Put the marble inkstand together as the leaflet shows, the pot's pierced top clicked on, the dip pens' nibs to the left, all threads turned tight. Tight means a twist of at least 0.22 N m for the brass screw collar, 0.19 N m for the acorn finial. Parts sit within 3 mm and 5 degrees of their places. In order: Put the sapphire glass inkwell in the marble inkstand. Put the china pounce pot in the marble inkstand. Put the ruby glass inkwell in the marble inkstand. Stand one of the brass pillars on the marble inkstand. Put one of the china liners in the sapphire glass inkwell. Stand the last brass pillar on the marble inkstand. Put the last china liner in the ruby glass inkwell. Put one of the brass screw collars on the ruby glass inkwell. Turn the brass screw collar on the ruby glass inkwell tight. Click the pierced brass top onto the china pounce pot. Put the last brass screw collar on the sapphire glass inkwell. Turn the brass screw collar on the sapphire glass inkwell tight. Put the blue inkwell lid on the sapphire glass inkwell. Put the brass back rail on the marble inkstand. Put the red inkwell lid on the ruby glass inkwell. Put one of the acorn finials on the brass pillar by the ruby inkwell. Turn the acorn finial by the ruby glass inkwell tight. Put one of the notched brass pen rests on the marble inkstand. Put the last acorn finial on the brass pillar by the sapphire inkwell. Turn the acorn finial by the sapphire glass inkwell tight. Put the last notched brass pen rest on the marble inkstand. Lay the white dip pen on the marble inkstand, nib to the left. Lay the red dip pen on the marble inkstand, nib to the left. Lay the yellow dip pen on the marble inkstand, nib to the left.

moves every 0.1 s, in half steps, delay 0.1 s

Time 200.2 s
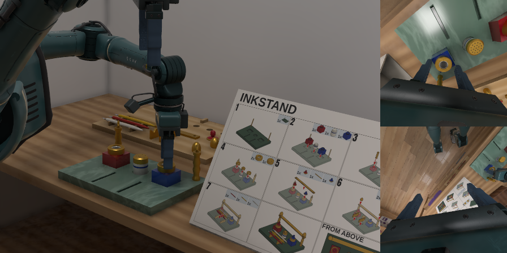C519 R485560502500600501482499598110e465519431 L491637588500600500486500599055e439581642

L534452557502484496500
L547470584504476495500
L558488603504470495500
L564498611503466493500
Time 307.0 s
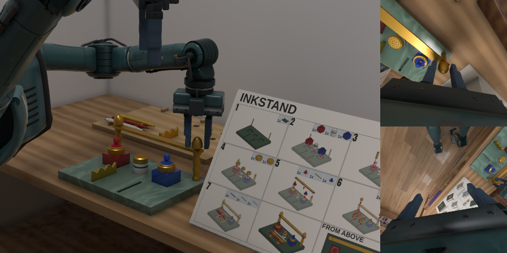C519 R485560502500600501482499598110e465520432 L508631590500600499600500504033e449593634

L500500500500432500500
L500500500500474500500
hold
L503500501500500500500
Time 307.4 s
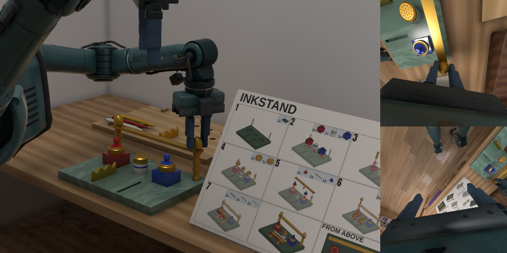C519 R485560502500600501482499598110e465520432 L508631590500600499590501544024e449594634

hold
hold
L503500501500546500500
L503500501500592500500
L503500501500612500500
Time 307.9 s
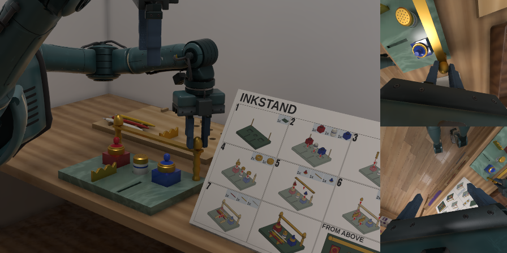C519 R485560502500600501482499598110e465520432 L508631591499600499599501514024e449593634

L500500500500614500500
L500500500500614500500
L500500500500616500500
L500500500500614500500
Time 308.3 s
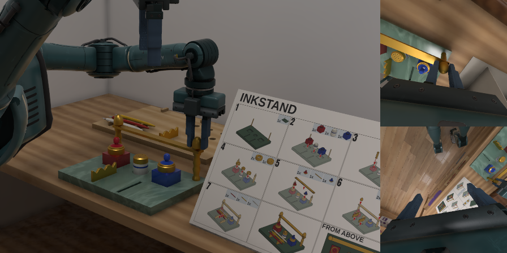C519 R485560502500600501482499598110e465520432 L508631590499600500578500438024e449592634

L500500500500614500500
L500500500500614500500
L498500501500612500500
L498500501498614501500
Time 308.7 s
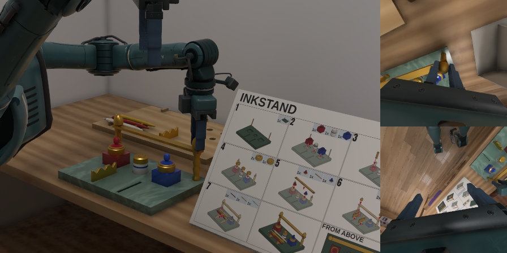C519 R485560502500600501482499598110e465520432 L509631590500600500509500400024e449590635

L499502503498608501510
L499500503500568500509
L499500503500526500500
hold
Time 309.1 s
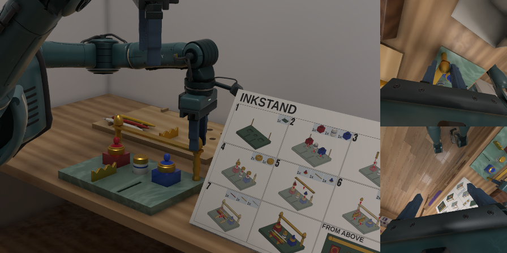C519 R485560502500600501482499598110e465520432 L508631591500600500459500409033e449590635

hold
hold
L500500500499454498500
L499500498499410498500e498500501
L499500498500388500500
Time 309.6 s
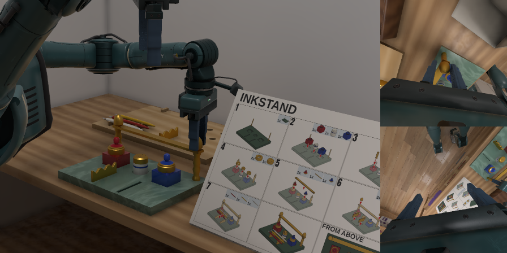C519 R485560502500600501482499598110e465520432 L508631591500600499479499402033e448590635

L500500500500384500500
L500500500500386500500
L500500500500386500500
L502500499500386500500
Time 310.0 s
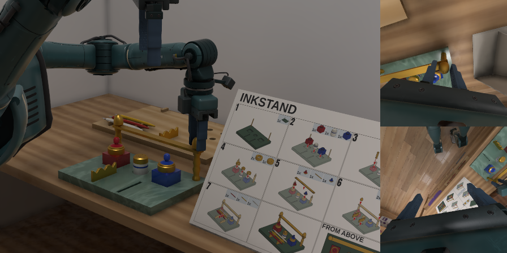C519 R485560502500600501482499598110e465520432 L508631591500600499557499418033e448591635

L499502498501384502500
L499500498501384502500
L500500500500386500500
L500500500500386500500
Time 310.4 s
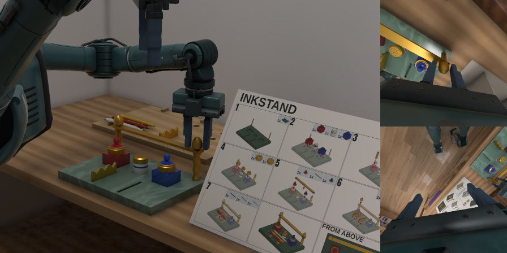C519 R485560502500600501482499598110e465520432 L508631590500600500599500486033e449593634

L500500500500392500488e502500499
L500500500500430500500
L500500500500474500500
hold
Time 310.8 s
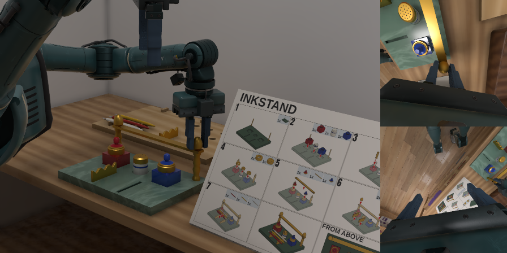C519 R485560502500600501482499598110e465520432 L508631590500600500589500545025e449593634

L500500500500500500500
L500500500500500500496
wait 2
L500500500500546500500
L500500500500590500500
L500500500500612500500
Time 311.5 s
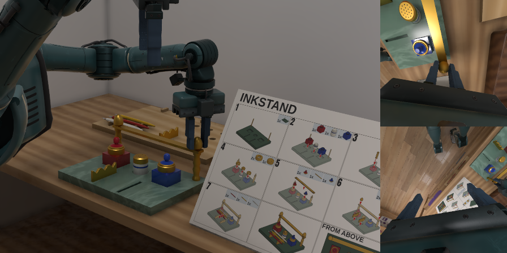C519 R485560502500600501482499598110e465520432 L508631590500600500596500526025e449593634

L500500500500614500500
L500500500500614500500
L500500500500614500500
L500500500500614500500
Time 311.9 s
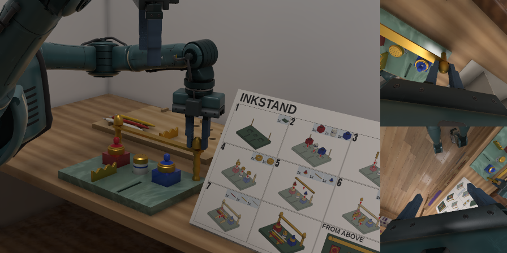C519 R485560502500600501482499598110e465520432 L508631590500600500586500448025e449591634

L500500500500614500500
L500500500501614502500
L500500500501614502500
L500500500500612500500
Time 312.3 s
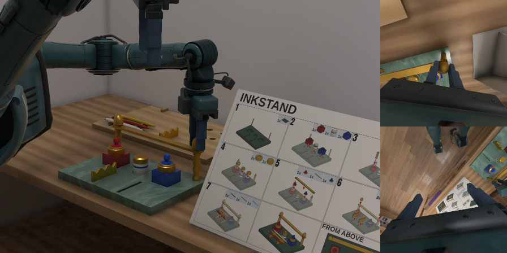C519 R485560502500600501482499598110e465520432 L508631590500600500521500402025e449590635

L500500500500606500510
L500500500500568500509
L500500500500528500500
hold
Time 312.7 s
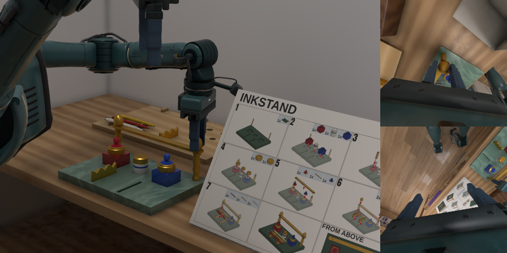C519 R485560502500600501482499598110e465520432 L508631590500600500461500408034e449589635

hold
hold
L500500500498454501500
L500500500498408501500
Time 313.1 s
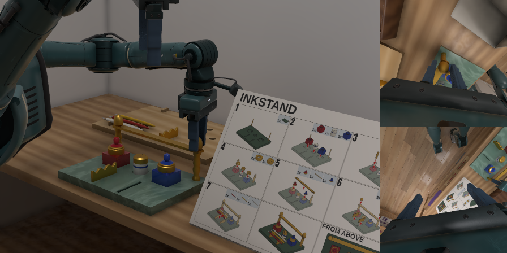C519 R485560502500600501482499598110e465520432 L508631590500600500471500404034e449589635

L500500500498386501500
L500500500500384500500
L501500502500386500500
L500500500500386500500
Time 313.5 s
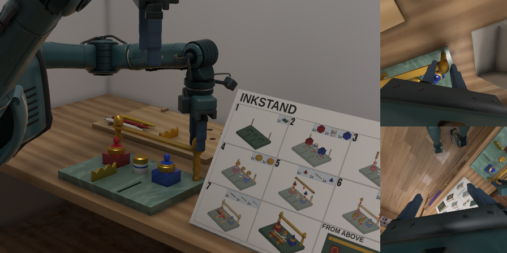C519 R485560502500600501482499598110e465520432 L508631590500600499550499413034e449591635

L500500500500384500500
L500500500501384502500
L501498502500386500500e502500499
L500500500500386500500
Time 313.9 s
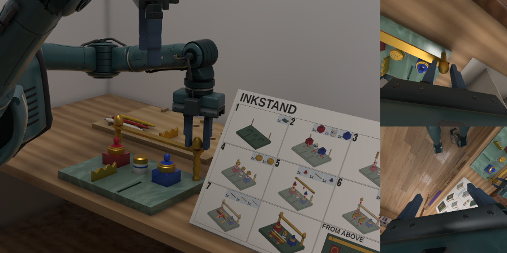C519 R485560502500600501482499598110e465521432 L508631590500600499598500478034e449592634

L500500500500386500500
L500500500500392500488
L501500502500432500500
L500500500500474500500
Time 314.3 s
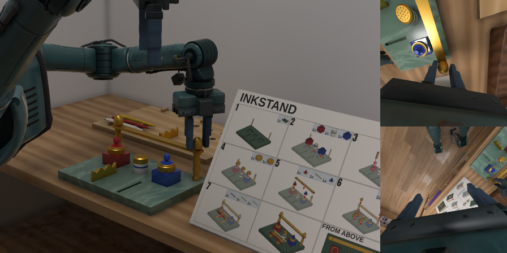C519 R485560502500600501482499598110e465521432 L508631590500600499589500546025e449593634

L503500501500494500500
hold
L503500501500500500496
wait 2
L503500501500542500500
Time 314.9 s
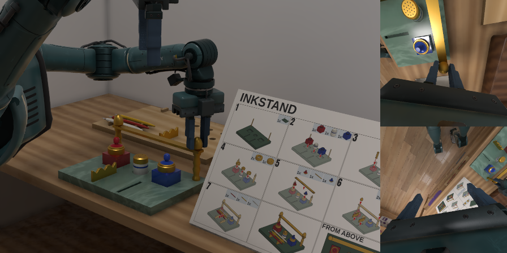C519 R485560502500600501482499598110e465521432 L508631590500600499587501549025e449593634

L503500501500582500500
L503500501499602498500
L503500501499602498500
L502500499500602500500
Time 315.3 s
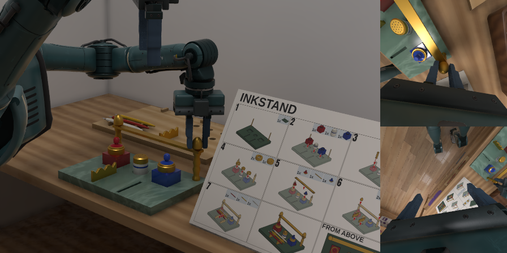C519 R485560502500600501482499598110e465521432 L508631591500600499600500496025e449592634

L500500500500600500500
L500500500500600500500
L500500500499600498500
L500500500499602498500
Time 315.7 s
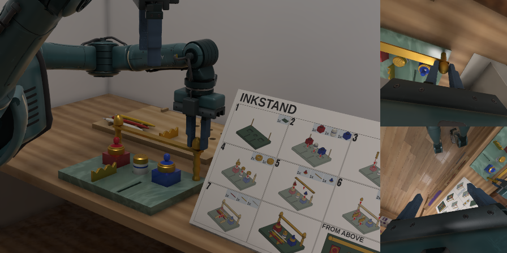C519 R485560502500600501482499598110e465521432 L508631590500600499572500431025e449591635

L500500500500602500500
L498500501500600500500
L498500501500602500500
L498500501500600500500
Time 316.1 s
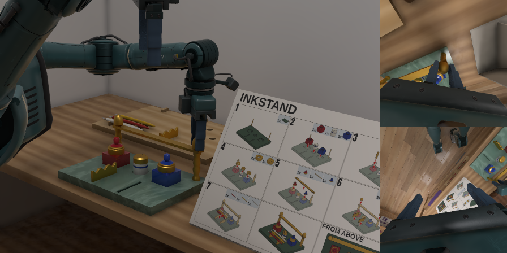C519 R485560502500600501482499598110e465521432 L509631590500600499509499400025e449590635

L499500503500596500510
L499500503500562500509
hold
hold
